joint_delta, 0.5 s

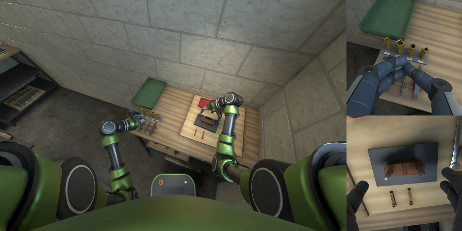R joints 14 12 105 39 -101 114, 546 -268 137, 5 -2 -100, -44 -90 0, 116, tips 0 -67 146, 12 66 147, -12 65 147. L joints 21 -12 128 58 -94 57, 499 220 189, 74 -14 -66, -18 -98 0, 0, tips 0 5 145, 12 -4 146, -12 -4 146. Torso joints 717. Base. Head 0 58. Camera 102 0 848, 53 0 -85, 0 -100 0

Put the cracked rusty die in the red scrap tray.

R498481436494563445501t500500500i500500500m500500500 L500500500500500500501t500498499i500501499m500500500 B500500500
